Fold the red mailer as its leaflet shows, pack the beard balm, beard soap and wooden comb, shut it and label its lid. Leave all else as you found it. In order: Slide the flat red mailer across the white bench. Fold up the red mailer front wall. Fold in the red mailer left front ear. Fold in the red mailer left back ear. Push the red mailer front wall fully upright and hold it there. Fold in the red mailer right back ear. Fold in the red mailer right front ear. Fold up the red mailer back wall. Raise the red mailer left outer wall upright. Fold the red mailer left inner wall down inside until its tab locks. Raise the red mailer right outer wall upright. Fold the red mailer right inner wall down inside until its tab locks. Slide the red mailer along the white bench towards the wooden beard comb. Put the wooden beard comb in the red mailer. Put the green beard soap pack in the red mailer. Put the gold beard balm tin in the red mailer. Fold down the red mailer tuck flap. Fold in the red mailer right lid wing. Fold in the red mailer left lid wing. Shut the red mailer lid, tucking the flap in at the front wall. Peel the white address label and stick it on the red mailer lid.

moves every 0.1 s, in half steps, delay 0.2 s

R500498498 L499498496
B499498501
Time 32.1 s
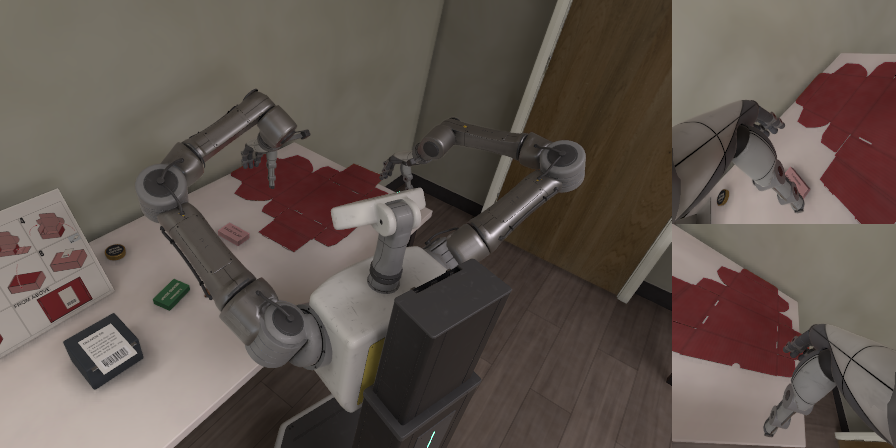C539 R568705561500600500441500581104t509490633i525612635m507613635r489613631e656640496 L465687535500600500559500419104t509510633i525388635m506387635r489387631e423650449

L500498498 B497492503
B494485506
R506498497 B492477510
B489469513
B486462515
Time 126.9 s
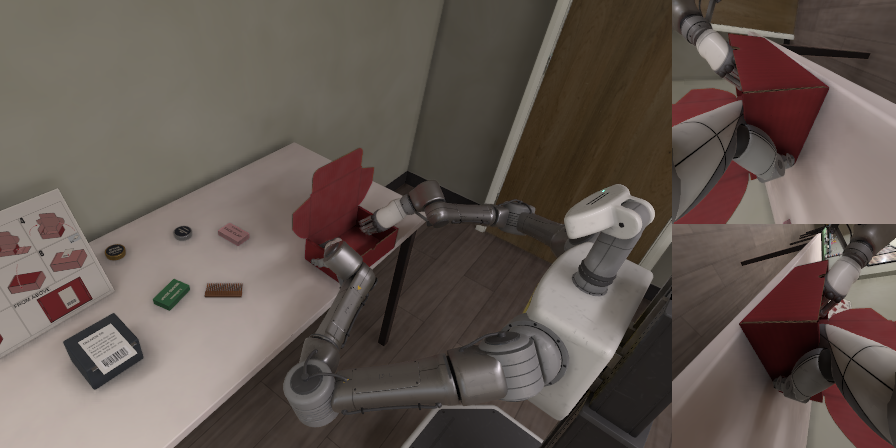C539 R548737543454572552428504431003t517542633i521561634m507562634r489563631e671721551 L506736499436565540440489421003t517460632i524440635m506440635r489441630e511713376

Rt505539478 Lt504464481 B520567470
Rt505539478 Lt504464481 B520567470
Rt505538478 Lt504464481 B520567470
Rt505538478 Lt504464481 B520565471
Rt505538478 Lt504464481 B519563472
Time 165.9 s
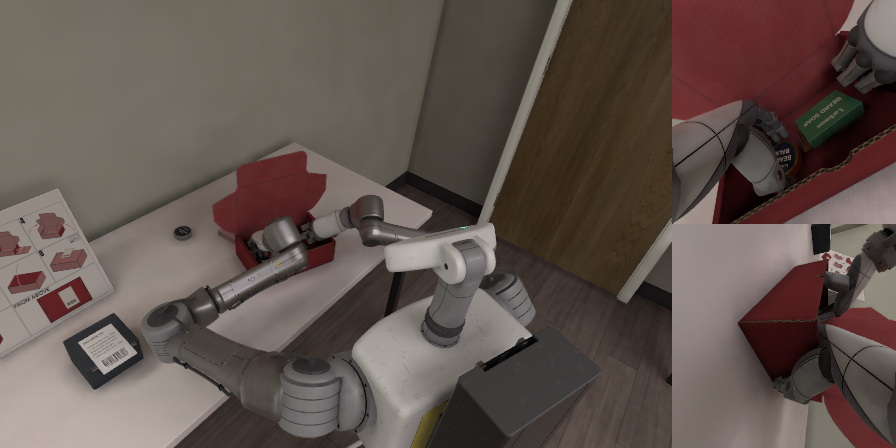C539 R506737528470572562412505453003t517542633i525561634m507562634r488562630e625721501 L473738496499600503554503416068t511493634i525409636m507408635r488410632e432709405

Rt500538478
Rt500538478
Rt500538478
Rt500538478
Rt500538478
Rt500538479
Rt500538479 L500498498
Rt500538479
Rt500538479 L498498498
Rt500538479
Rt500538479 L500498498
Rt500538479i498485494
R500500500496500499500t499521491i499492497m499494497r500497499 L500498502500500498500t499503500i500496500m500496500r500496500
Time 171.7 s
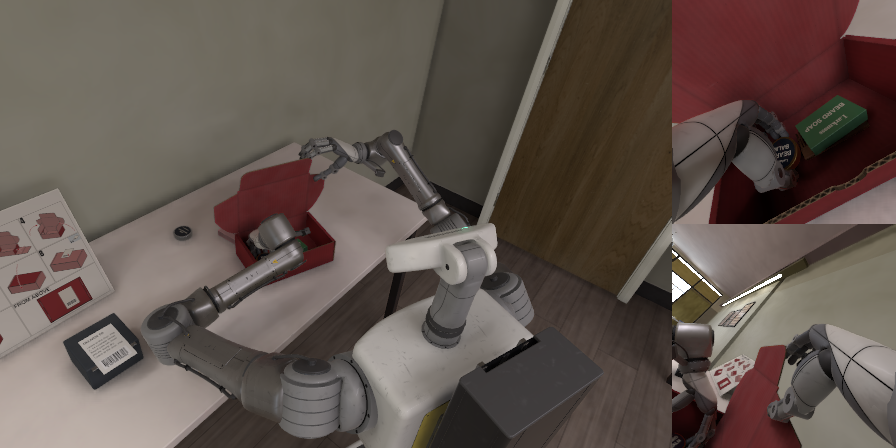C539 R500680536422549462456413478072t512508634i524596635m506595635r489595631e606710507 L472738498504600503554501416057t513481634i524413635m507402634r488414632e432710405

R505510491535508515500 L501524494m500497501
R504512489536508512500i502494501
R504516489536508512500i502493501e517520491
R504518489536508512500t500497500
R505526491534506511500i502492500
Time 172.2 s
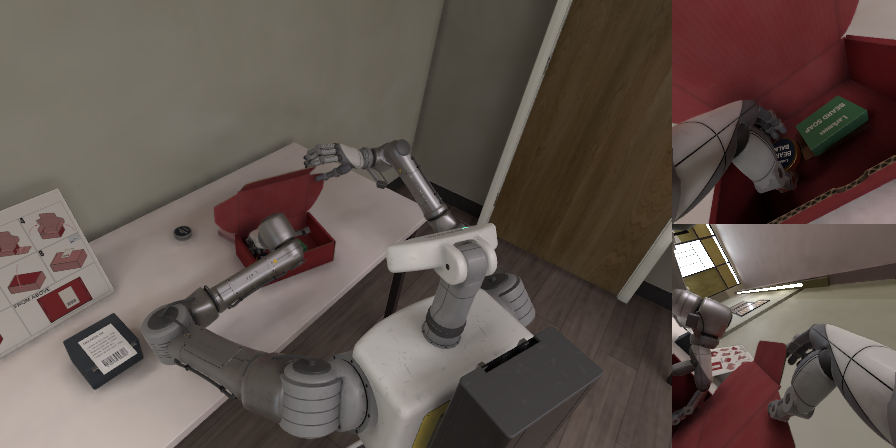C539 R502682534413547484464418456071t512509634i524598635m506595635r489595631e611717505 L472738498504600503554500416066t513484634i525401635m507403634r488399632e432710405

R503536493534504509500t499496499i502491500
R499550496523502504500t499495499
R496564501502500498500i502491501
R494560501485500492500i501491501
R496548499472500490500t500498500
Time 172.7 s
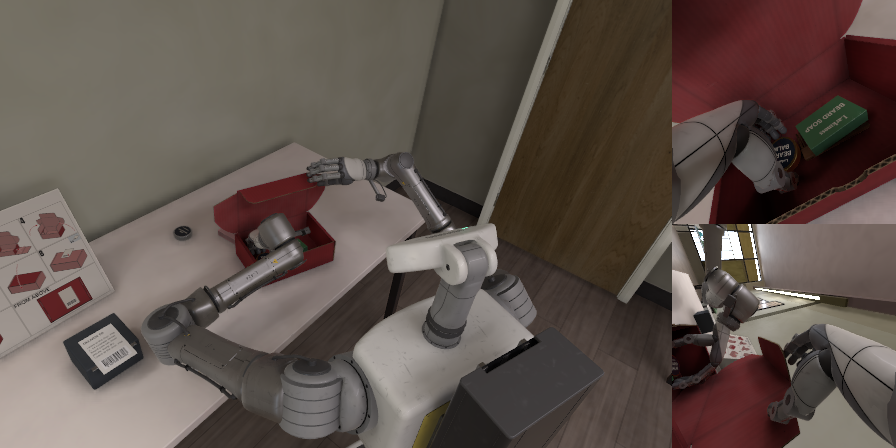C539 R504688532408540502468430436072t512507633i525597635m506595635r489595631e615724501 L472738498504600503554500416066t513484634i525401635m507403634r488399632e433710405

R499536494468500489500i500492500 Lt498513500
R501530492465498485500t500500501e515504495
R499526494463498486500t500502501i499496500m500496500e512498500
R494526501463500486500i499499500r500494501e504498501
R493522505472500488500t500502500i499504500m500495500r500492501e498498502
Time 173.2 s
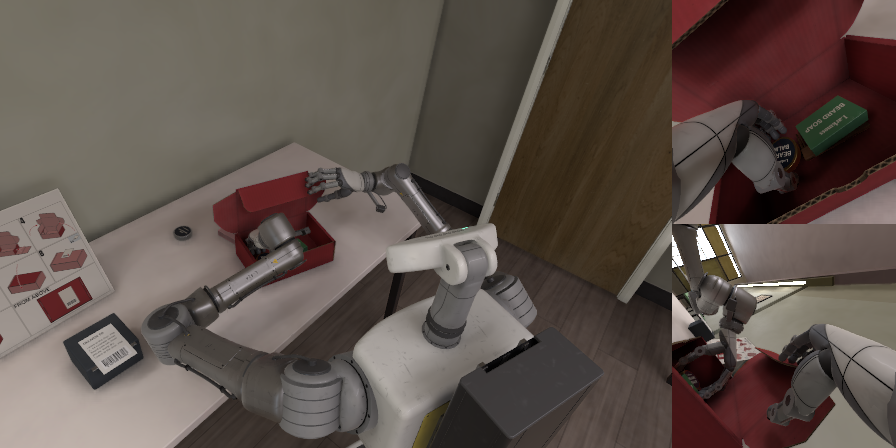C539 R504699531411546491463419454073t511505633i526589636m506598635r489600631e618729498 L472738498504600503554500416067t513485634i525401635m507403634r488399632e433710405

Ri499506500r500490501
Ri500506500m500499500r500489501
Ri500503500m500501500r500488500
Rm500502500r500488500
Rr500489500
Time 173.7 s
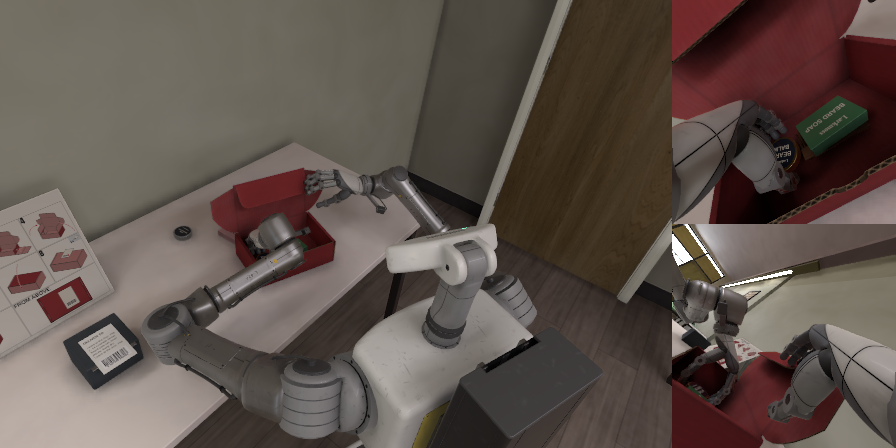C539 R504703531414548482458414470070t511507634i525594636m506593635r489600631e618729498 L472738498504600503554500416067t513485634i525401635m507403634r488399632e432710405

hold
Rr500491500
hold
R504500499497500496500
R520488499497502492500r499493499
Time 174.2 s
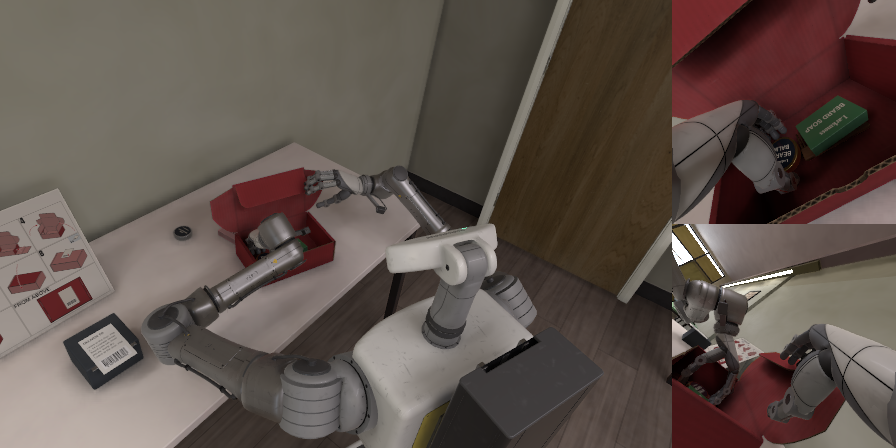C539 R504703531414549482458415470071t511507634i525594636m506595635r489594632e619729498 L472738498504600503554500416067t513485634i525401635m507403634r488399632e432710405

R540472499498502490500
R562458498498502486500r499497500
R570460505499502482500t500502500i500498500
R565480526502504475500t501506500i500495500m500501500r500502500
R556498544505506469500t501505500i500492500m500501500r500503500e537432518
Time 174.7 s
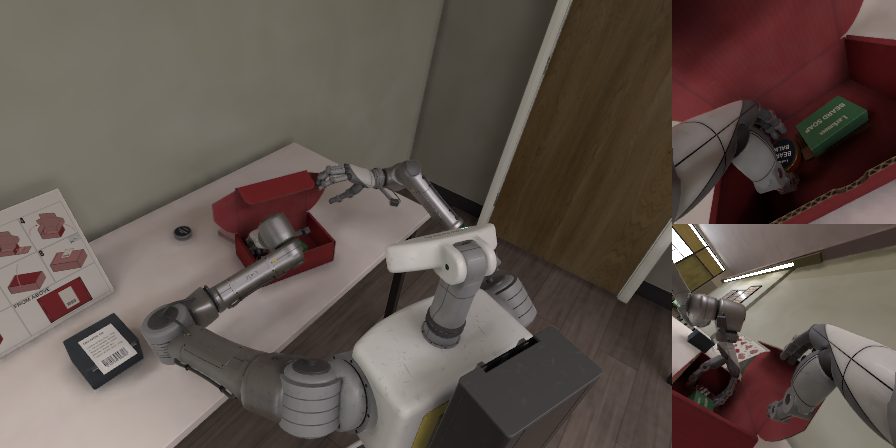C539 R512698531418554483452417471071t511507634i525594636m506595635r488588631e627724500 L472738498504600503554500416067t513486634i525401635m507403634r488399632e432710405

R545506549507506466500t501505500i500496500
R534508549509506466500t501504500i500495500
R522508545509508466500t501504500
R509506541509508466500t500507500i500496500m500497500r500499500
R496508537509506466500t500499500i500499500m500499500
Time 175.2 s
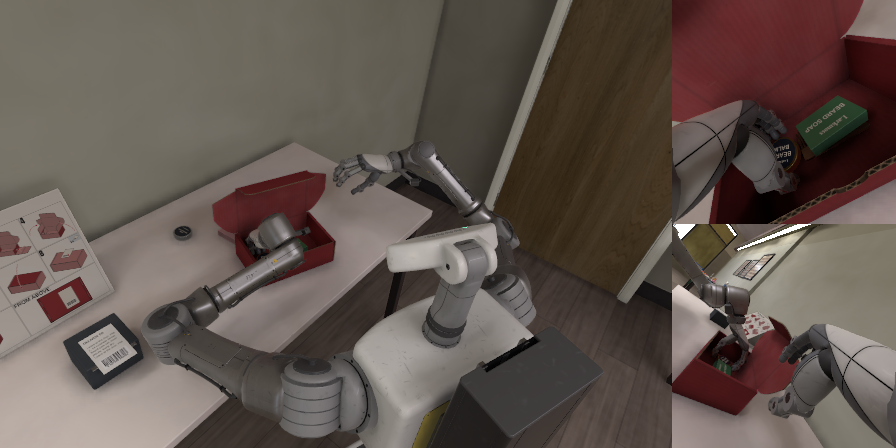C539 R528698544437577491428438471060t513514634i525586636m506596635r488591631e637708504 L472738498504600503554500416067t513486634i525401635m507403634r488399632e432710405

R481508535508506464500t500501500m500496500r500496500
R472508537509508466500t500499500m500495500r500495500
R466506542509508466500m500495500
R463508545509508466500m500495500
R456508540507506466500m500495500
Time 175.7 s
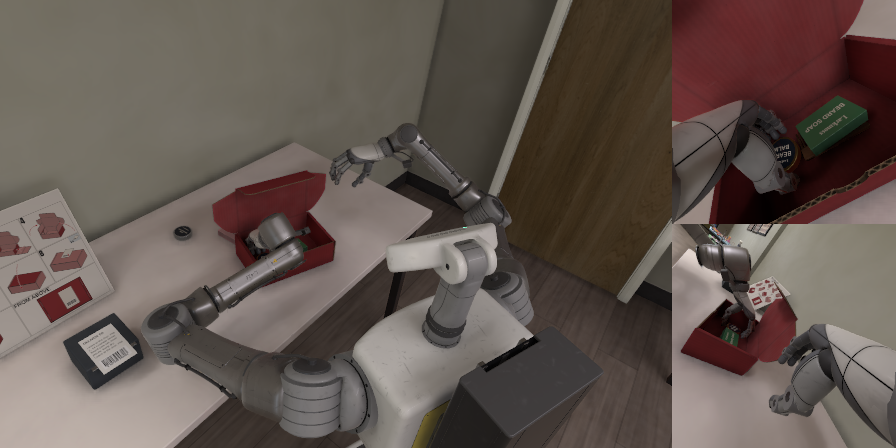C539 R526701555464593500410465472054t513517634i525584636m506591635r488587631e628694509 L472738498504600503554500416068t513486634i525401635m507403634r488399632e432710405

R443512525503506467500t501511499i499494499m500497500
R428512506499506470500t500501500i500501500m500498500
R414512482496504474500t500498500i500502500m500499500
R411510464493502481500
R423508448490502487500e427484490
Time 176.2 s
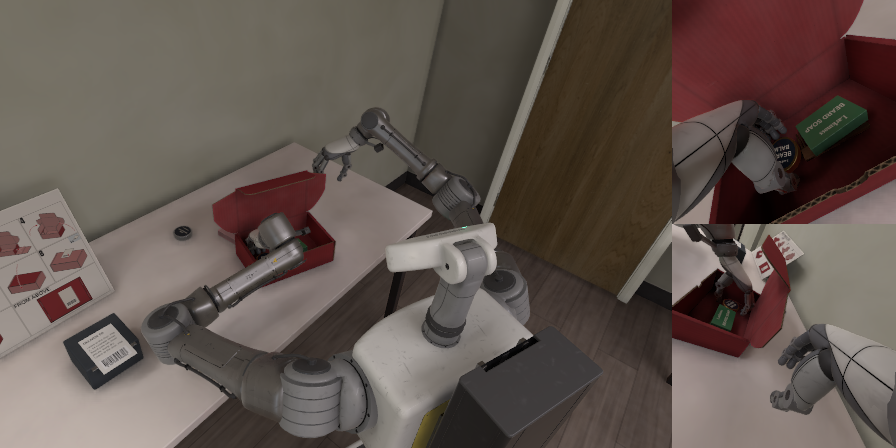C539 R515704563491600502403492477045t514522634i524581635m506586635r488586631e603681512 L472738498504600503554500416068t513486634i525401635m507403634r488399632e432710405

R440508441487500494500
R450508439485500496500
R461506446484504499500
R493504459484516499500
R520502470482526499500
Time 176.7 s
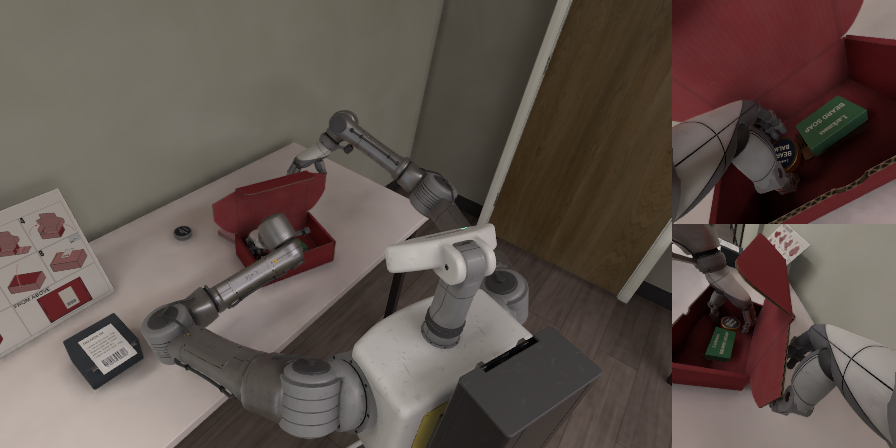C539 R497707549502600491402500478051t513517634i525585636m506585635r488586631e585678510 L472738498504600503554500416068t513486634i525401635m507403634r488399632e432710405

R523500480484530499500
R514500484486532500500
R508500485486534500500
R506500485486534500500
R501500484486534502500
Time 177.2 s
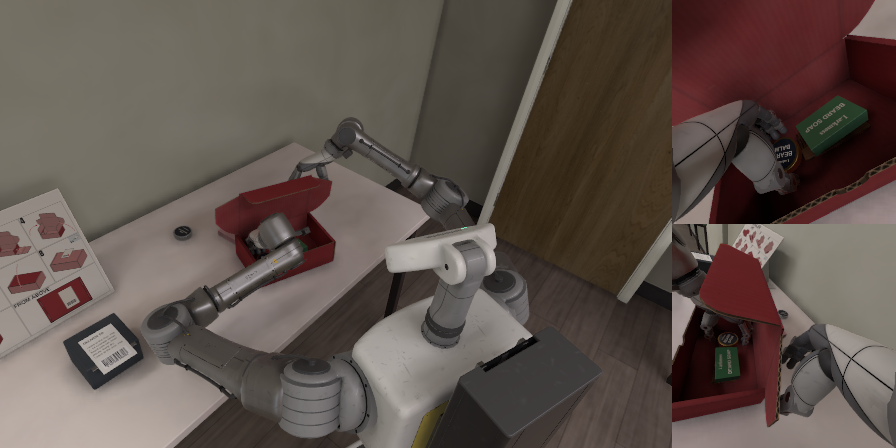C539 R499707541499597475400500504052t513516634i525585636m506585635r488586631e595684512 L472738498504600503554500416068t512487634i525401635m507404634r488399632e432710405

R499500484487534504500e535508502
R495498481487534504500e529508501
R491500479485534505500t500502500
R484500478483532507500t500503500
R485500482483530509500t501504500i500497500m500497500r500497500
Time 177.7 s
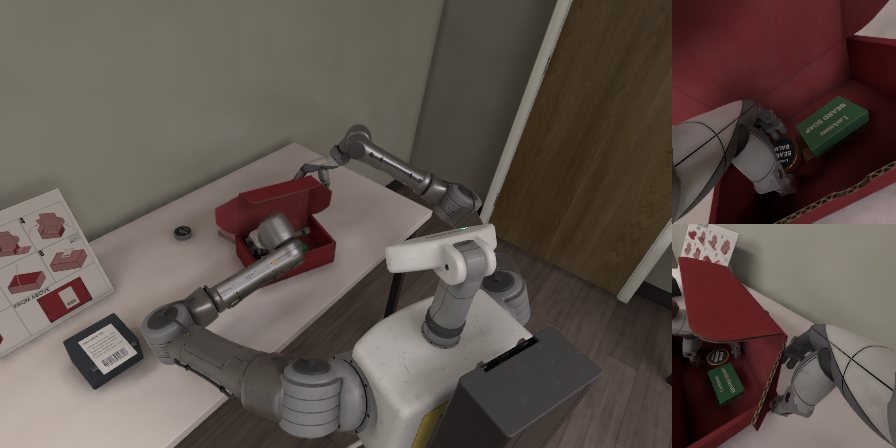C539 R498707537487593465406500535053t513515634i525585636m506585635r488586631e605687512 L472738498504600503554500416069t512488634i525401635m507404634r488399632e432710405

R494500491485528508500t501506500i500496500m500496500r500496500
R501500496487528508500t501508500i500495500m500495500r500495500
R499500496489530508500t500499500i500495500m500495500r500495500
R495500495491532508500i500493500m500493500r500493500
R491502493491532508500r500495500
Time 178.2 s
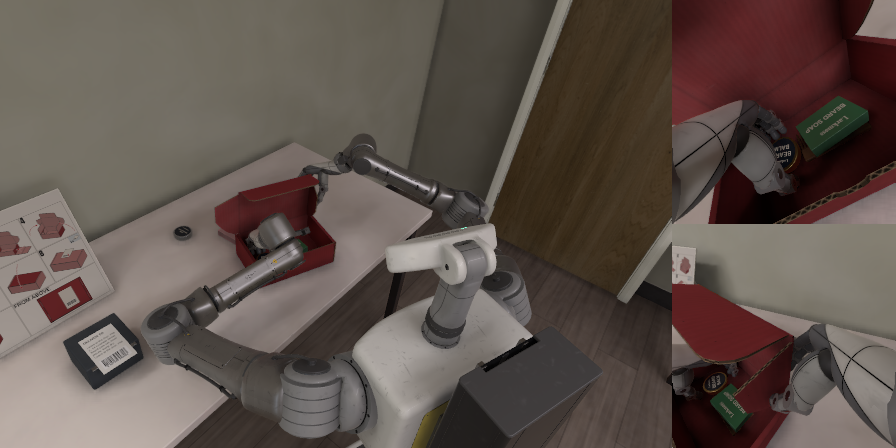C539 R497707534472587459418500557046t513519634i525581636m506581635r488582631e612691512 L472738498504600503554500416069t512488634i525401635m507404634r488399632e432710405

R491502493493528507500i500494500m500494500r500494500
R491502497495524505500i500494500m500495500r500495500
R492502499496518503500i500494500m500495500r500495500
R492502499500514502500t500501500i500495500m500495500r500495500
R490502502502510500500t501511499i499496499m500499499r500495500
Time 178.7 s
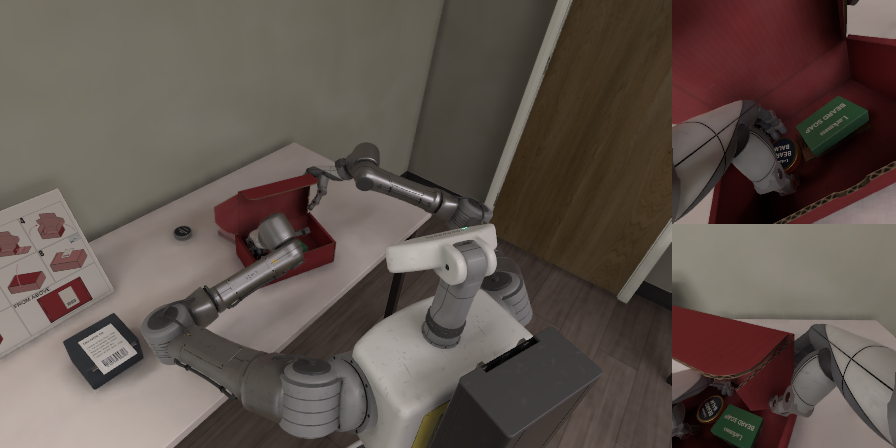C539 R495707534455581463437500578039t513516634i525571636m506571635r488572631e616696511 L472738498504600503554500416069t512488634i525401635m507404634r488399632e432710405

R488502504500504500500t502527495i499490496m500496498
R488502504t504541488i498482492m500492496
R494502503t504538486i498482492m500491496
Rt500521493i498485494m500493498r500499500
Rt497505499i498486496m500496500r500496500
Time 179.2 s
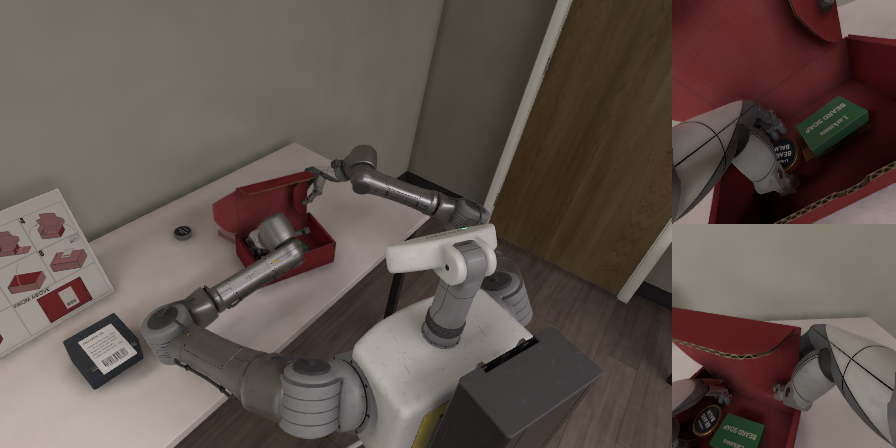C539 R493707534452581465441500581005t517540630i524560632m506563632r488566631e614697511 L472738498504600503554500416069t512488634i525401635m507404634r488399632e432710405

Rt497507498i498485495m500495500r500492500
Rt498513495i498483493m500494499
Rt499520491i498483492m500495498
Rt500525489i497482491m500495497
Rt500529486i496480490m499494497
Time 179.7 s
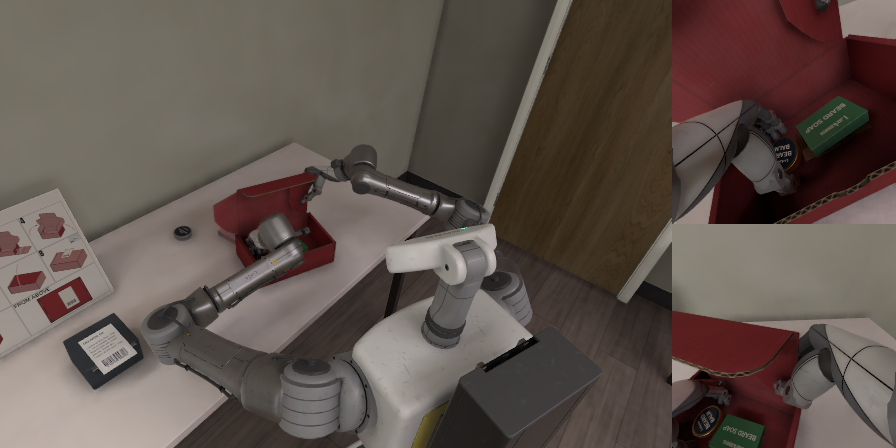C539 R493707535452581465442500581002t517539631i524557633m506557632r488559631e614697511 L472738498504600503554500416069t512488634i525401635m507404634r488399632e432710405

Rt500528487
Rt501532485i495475488m499489496r500498500
Rt500527488i497476489r500495500
Rt499517494i498485494m500494498r500497500 L501516494
R501500496t500504499i499499499m500500499r500501500 L501496494e498492500
R505500493500498498500t500501499i500502499m500502499r500503500 L501466496t502484499i500516500m499505501r500515500e495476505
R509500492500496500500t500501499i500502499m500502499r500504500 L501426496504500501500t504464496i499525499m499512500e494460511
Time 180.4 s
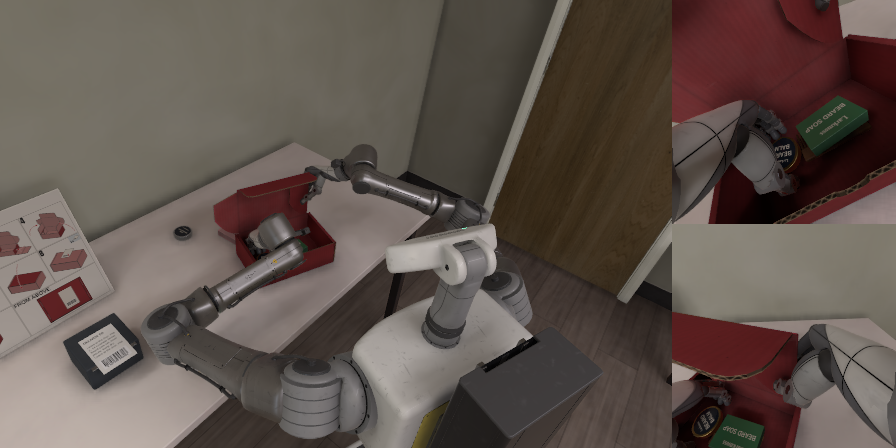C539 R493707535452581466442500581000t517539632i524555634m505555633r488555632e614697511 L472738498504600503554500416070t512488634i525401635m507404634r488399632e432710405

R511496492502494500500t500500499i499501499m500502499 L504404489509498505500t505451488i499530496m500516498
R512492496502492500500i499500500m500501500r500502500 L512404472516498512500t499509500i501495500m500499500r500497499
R509488503502490498500t500498500i499503500m500504500r500504500 L508416460518504513500t496521504i501489502m500497501r500498500
R509486505502488498500t499493501i500511500m500513501r500510500 L489430459513512508500i501489502m500499501r500502500
R520482511504486497500t498487502i501517500m501516502r500515500 L470448462505522505500m500506500r500505500
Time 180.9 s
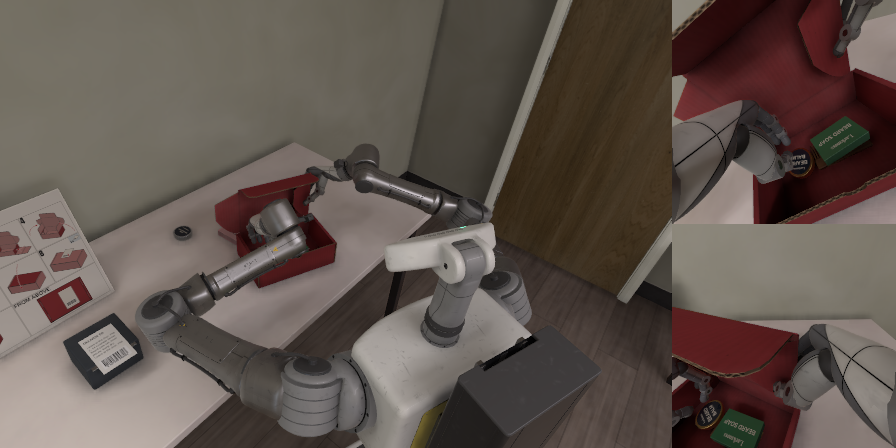C539 R495707534454581464438500579008t516535632i523561634m505560633r488560632e616696511 L473720496500600509554508416021t518458629i524426634m506414634r488412632e430701406

R544474523507478493500t497483501i502521500m501516502r500511500 L465466469501530504500m500505500
R570472529511476490500t497484500i502514500m501513501r500515500 L468478475498534502500e465480437
R591480522517482493500t498489500i501509500m500511500r500513500 L470486477498534502500
R590490495521492494500t499492500i500507500m500511500r500514500 L472490478498534502500
R569500450520504497500t499492501i500509501m500511501r500513500 L472494480498536502500
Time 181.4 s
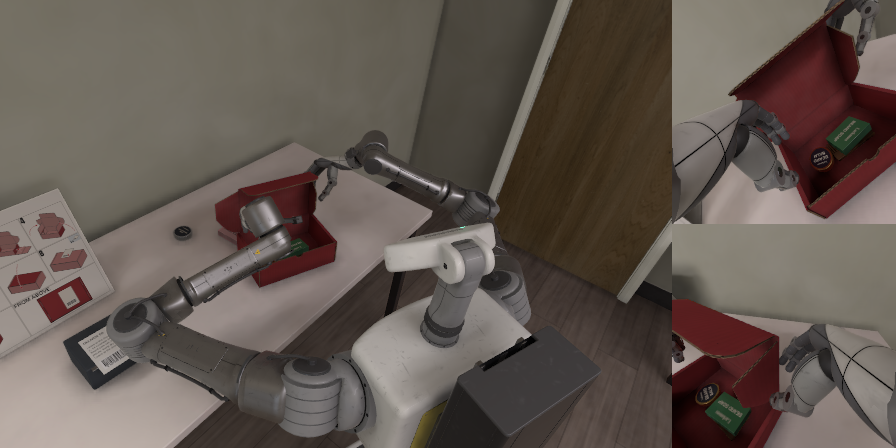C539 R505702539464585462426499567048t513517634i525584635m506580635r488577632e621689511 L467708487498599516534516407051t513483634i525415636m506415635r488415631e421694393

R543508414518512499500t498490500i500510500m500511500r500512500 L470496479498536502500
R530514400518514497500t498491500i500510500m500510500r500511500 L470498479498534502500
R524516397517516493500t499495500 L464498478498532502500
R518516398519516491500 L447496474500526502500
R504518400520516489500 L433496472500520502500
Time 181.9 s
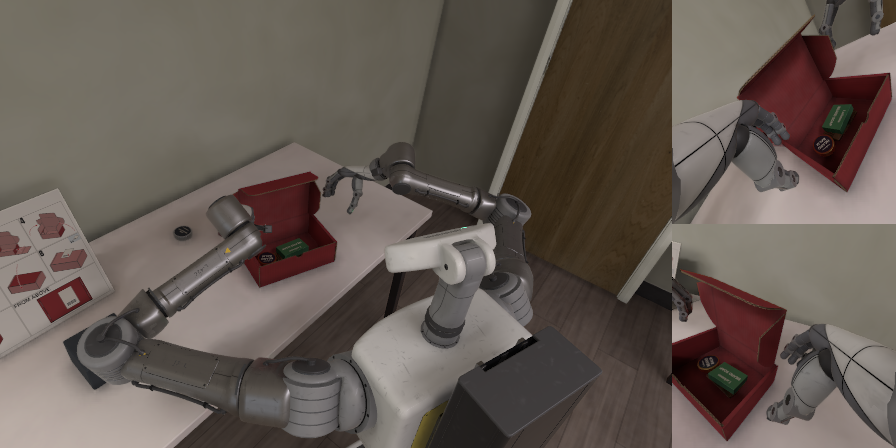C539 R522702526466592480429489569078t511503634i525597635m506597635r488598632e641689506 L459706482500599514501514401051t513483634i525415636m506415635r488415631e416691378

R477520410520516487500t500501500 L427494473500520502500
R449518423518514485500e385508531 L426496480500520502500
R426516433514512486500e357504527 L423496488500522502500
R415512449512512488500e351500518 L427494498501524504500
R409512476508512489500 L438494508501526504500
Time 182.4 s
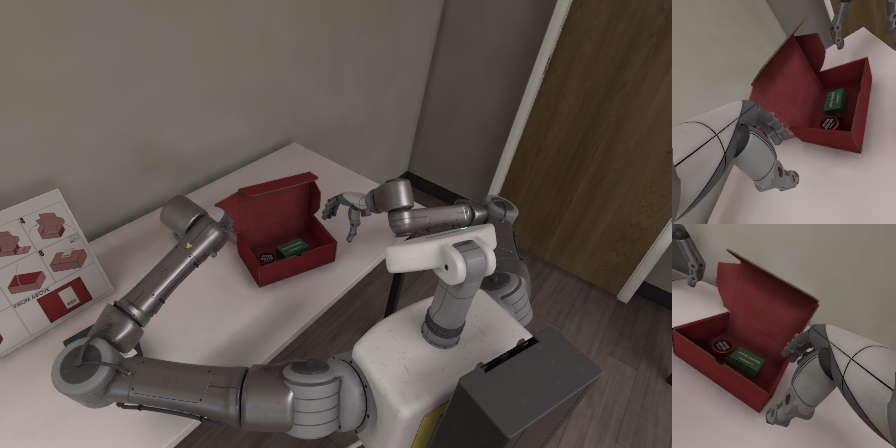C539 R520708503475597502438482577083t511501634i525601635m506600635r488601632e629691509 L442705476501599514479514403051t513483634i525415636m506415635r488415631e413686363

R412516504502510489500 L449492521501526504500
R418522530498510490500 L461490533503526506500
R428534542492508491500 L468492542503526506500
R444558544484506488500 L472492551501526504500
R465574534480504489500e472524490 L473492559501526504500
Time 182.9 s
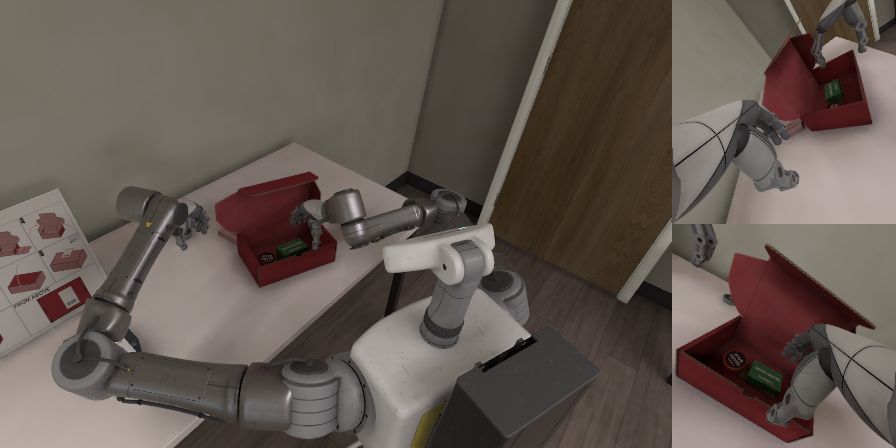C539 R496713500487599509445485582083t511502634i525601635m506601635r488601632e595691511 L425704480502599515456514411051t513483634i525415636m506415635r488415631e413685368

R485570521487502494500 L474492567503522506500
R499562508 L487494569499516504500
R504560501498500502500 L515500566490508504500
R502552500 L539504565485500505500
R502538500 L554508558479496506500
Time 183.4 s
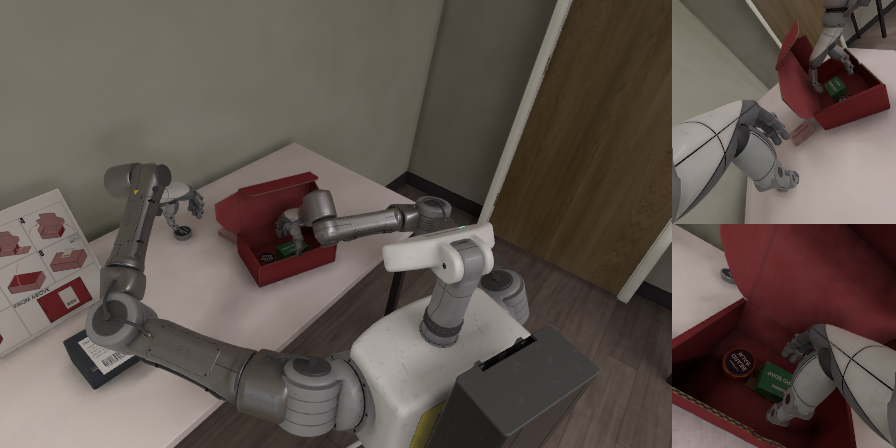C539 R487728507496600498447500585083t511502634i525601635m506601635r488601632e588697509 L418703494503599516438514422051t513483634i525415636m506415635r488415631e420682391

R502526500500500500500 L562508547478494504500
R502522500 L570506533485496496500
R504526499 L573508525490500491500e526498538
L573510523490500487500
R504526499 L563508514490494487500
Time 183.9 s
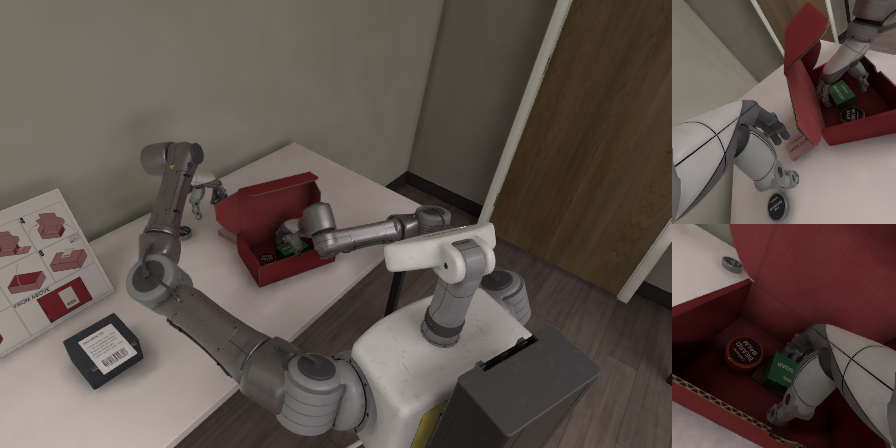C539 R487738507495600498447499585083t511501634i525601635m506600634r488601632e589703507 L432705510503600498438500421051t513483634i525415636m506415635r488415631e430678411

Rm500501502 L541504489490484485500
R504526497 L518500471492474485500
Rm500502503 L507500470493468485500
L507500481494468487500
Rm500503503 L508500487494468487500
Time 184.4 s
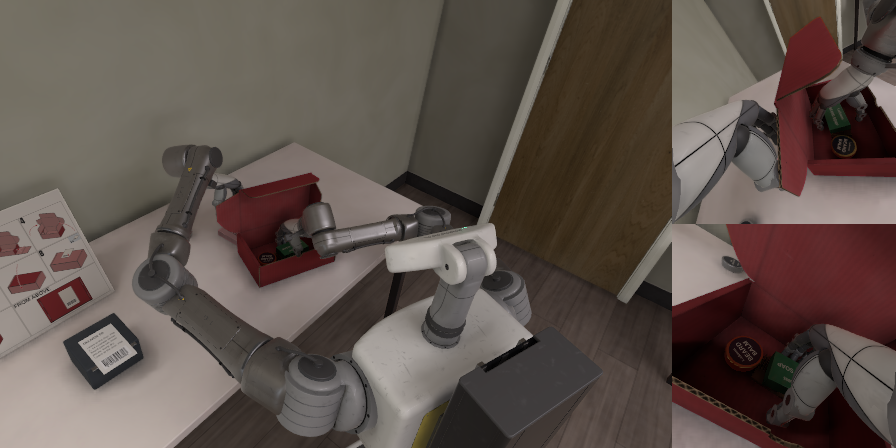C539 R487738507495600498447499585083t510501634i525601635m506600634r488601632e589703507 L446707509515598490447500415051t513483634i525415636m506415635r488415631e430680411

L511500490496466487500
L513498492496466487500t500501499
Rm500504502 L515498493498466486500e483504468
Rt500502500e504510497 L517498495498466486500e485504472
Rm500505502 L520500499497466484500t500499500
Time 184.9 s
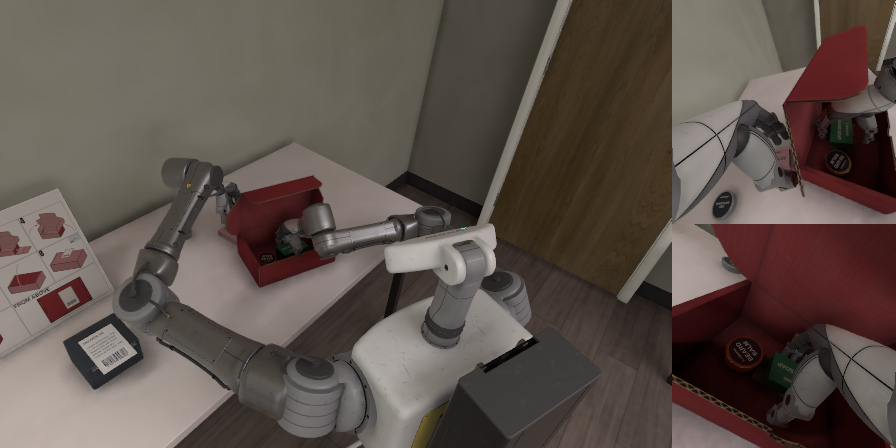C539 R487738507495600499447498585083t510501634i525601635m506599635r488601632e589703507 L448707506530595493476500403052t513483634i525415636m506415635r488415631e425684401

L525500506499468482500
L521500507501470482500t500497500i500503500m500503500r500503500
L509500503501472484500t501495500i500504500m500504500r500504500
Rm501505502 L502500498502472486500t501492501i500506500m500505500r500505500
Rt500502501 L502502500502470486500t502490501i500506500m500505500r500505500
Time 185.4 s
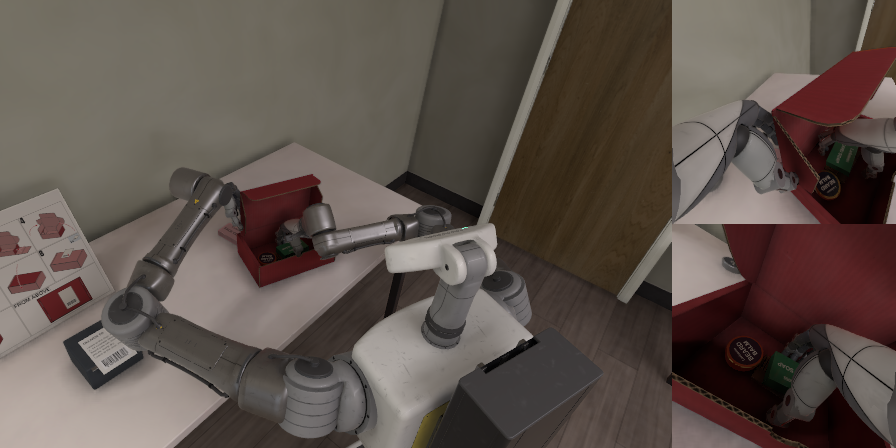C539 R487738507495600499447498585083t511501633i525601635m506600635r488601632e589703507 L454707506545589503506500400052t513484634i525416636m506416635r488415631e422687395

Rm501506502 L507502503504468487500t502489500i500506500m500507500r500507500
L507502505504470489500t502489500i500506500m500505500
L507504507503472491500t501493500i500501500m500506500r500506500
L505504507501476494500t500499499m500505500r500505500
Rm501506502 L503504508501482496500m500505500r500505500
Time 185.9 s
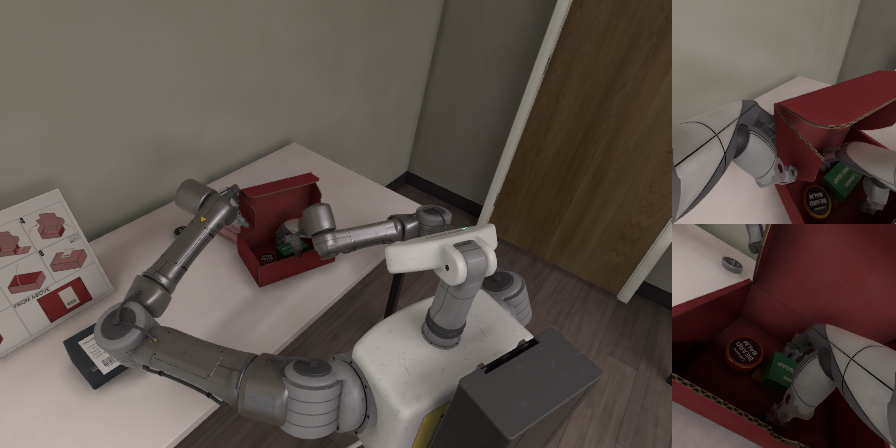C539 R487738507495600499447498585082t511502634i525601635m506600635r488601632e589703507 L455706506553583519533500406034t514475635i525424636m506425635r488425631e420691389

L501502508502488498500t502483496i499510498m500503499r500504500
Rm501507502 L502502510500492500500t504464488i498519494m500506497
L500502512t506452479i497526491m500511495
L500500510500498502500t504464483i498523491m500512495
L499498506t500482492i499519493m500510496r500502500
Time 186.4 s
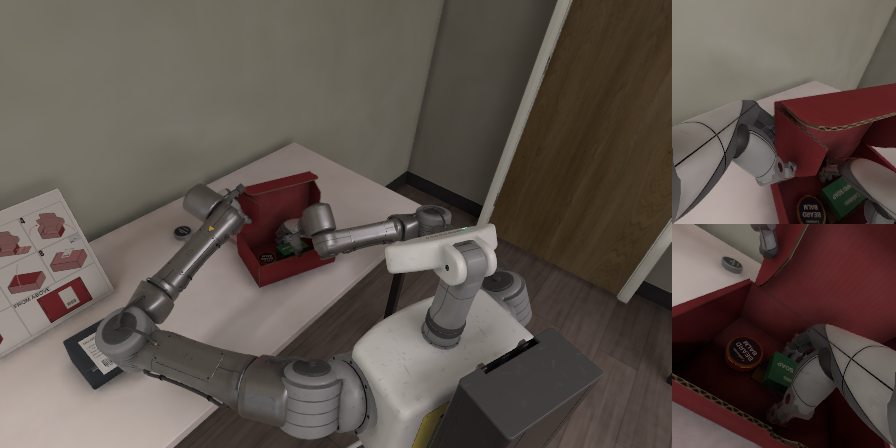C539 R487738507495600499447498585082t511501634i525601635m507600635r488601632e589703507 L455706508552580528547500412024t515469634i525429635m506429635r488431631e420694389

Rt500502500m500508502 Lt498491497i499515496m500507498r500503500
Lt497494498i499510497m500505498
Lt498485493i498515494m499507497
Rm500508502 Lt500476487i497520491m499509496
Lt499476487
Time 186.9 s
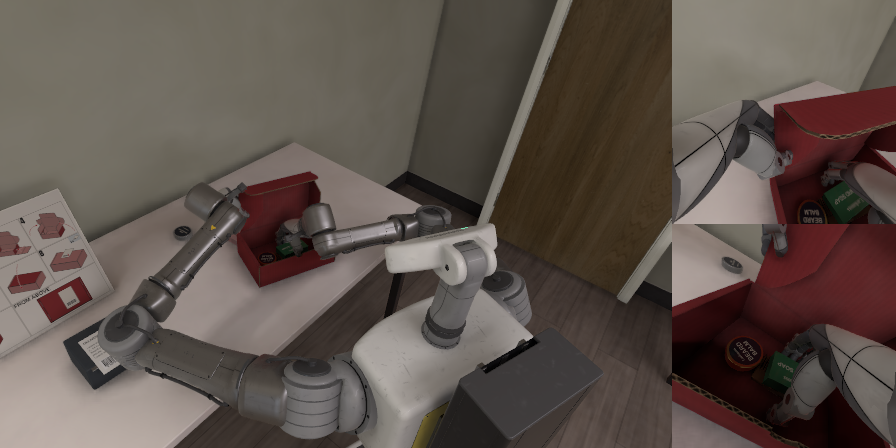C539 R487738507495600499447498585082t511501634i525601635m506600635r488601632e589703507 L455707509551581529549500413001t518453630i524437634m507436633r488434631e420694390

Rm501509501 Lt499475487i498522490m500511495r500503500
Lt497482493i500518493m500509497
Lt497480490i500520491m500510496r500503500
Lt498475487i499522490m499510495
Rt500501500 Lt498475487i499521490
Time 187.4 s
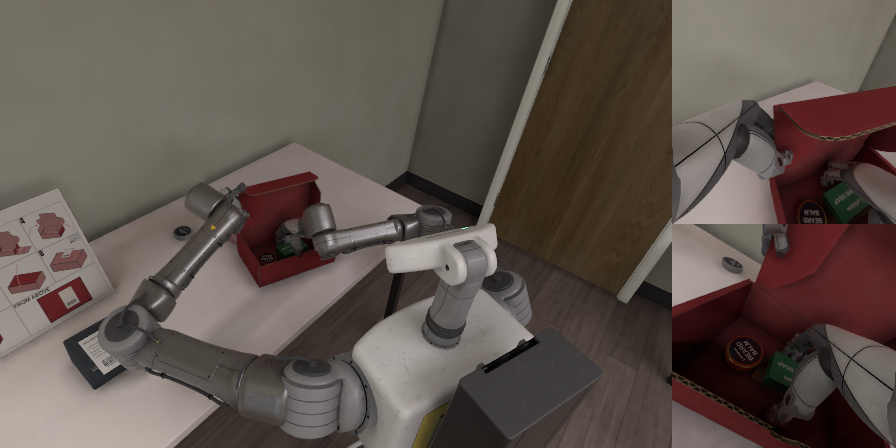C539 R487738507495600499447498585082t511502634i525601635m506600635r488601632e589703507 L455706509551581529548500413000t518453631i522437634m506437633r488437631e420694390

Lt498485494i498512495m500506498
L504500501500504500500t500497499i495502499m501501500
Rm501509501 L506500499500506500500t500501500i497499500m501499500r500499500
L506500499500506500500i499499500r500498500
Rm500510501 L504498499498508500500m500499500
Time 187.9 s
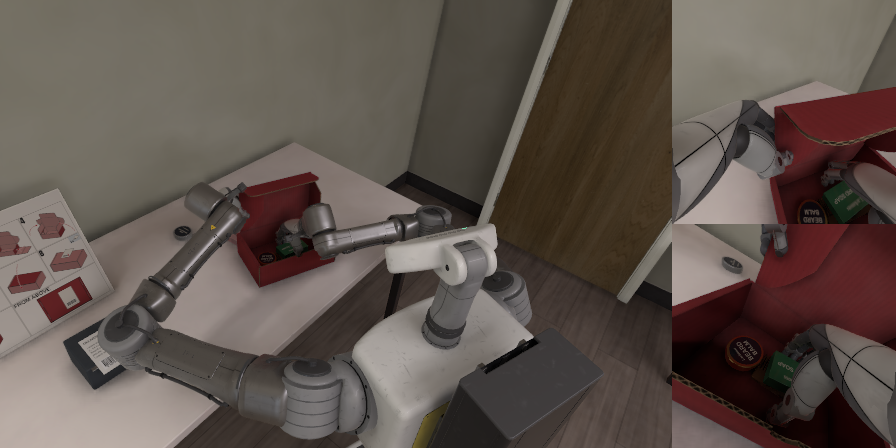C539 R487738507495600499447498585083t511502634i525601635m507600635r488601632e589703507 L455706509551581528548500412001t518454631i523437634m506437634r488438631e420694390

L500494498498510500500t500500499i499500500m500499500r500498500
R504520499 L493490497498512502500t500502499i499497499m500497499r500496500
R504498497 L491488495500512502500t498511501i500491500m500491500r500489500
R504472497498500500500t501504500i500496500m500500501r500498500 L487488492501514504500t497518502i502486500m499486501r500489500
R506438497503496504500t501506500i500492500m500490499r500495500 L478492489499520508500t496523501i502483500m500486501r500488500
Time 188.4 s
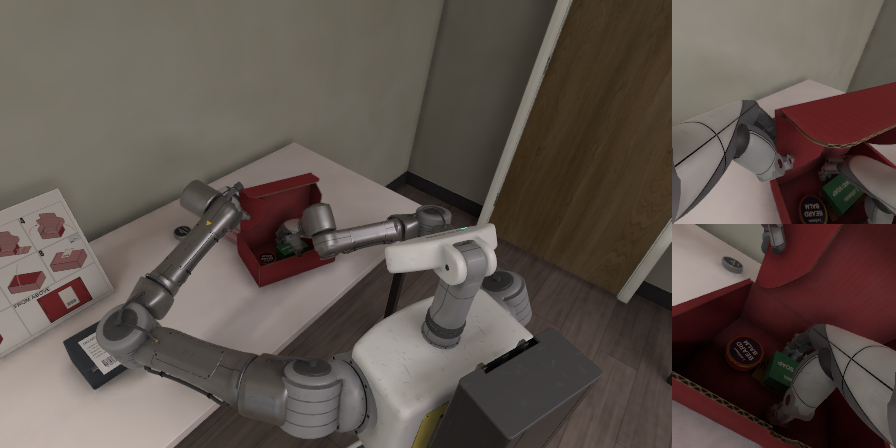C539 R487738507495600499447498585082t511502634i525601635m506601635r488601632e589703508 L455705508553581523540500408010t517460632i522433635m507434634r488435631e420692390

R511416490505494507500t501509500i500489500m500491499r500492500e508458511 L473494486500524514500t497519501i502487501m500489501r500488500
R515416481508492509500t502510500i500489500m500493499r500490500e516460512 L471496486503526516500i501490501m500490501r500487500
R522422474510492509500t502511500i500489500m500493500r500489500 L470500489503528516500
R531432467510492509500t502510500i500495500m500490500r500489500 L470502489502528514500i501499500
R542438459505488507500t500503500i500495500m500489500r500495500 L474500492505528515500e504490510
